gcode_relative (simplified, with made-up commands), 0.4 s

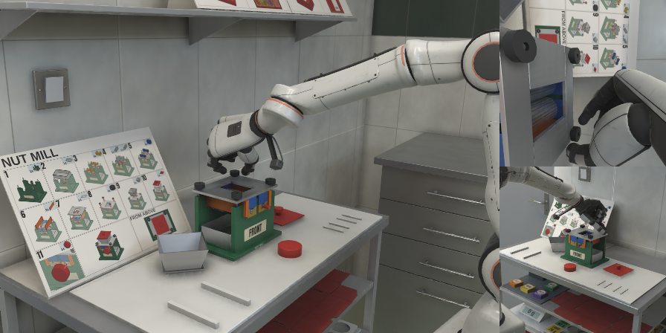R 737 64 170, 47 -55 -69, 76 64 0, 20, tips 21 38 177, 22 96 178, 9 62 105, -14 57 94, -30 56 85. Base. Camera -190 907 530, 69 -67 -27, -69 -72 2

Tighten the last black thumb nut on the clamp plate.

G91 G1 X-0.3 Y-0.7 Z-1.7 A0.2 B-0.2 C0.2 S17.7
M100 (thumb) 0.2 3.0 0.0
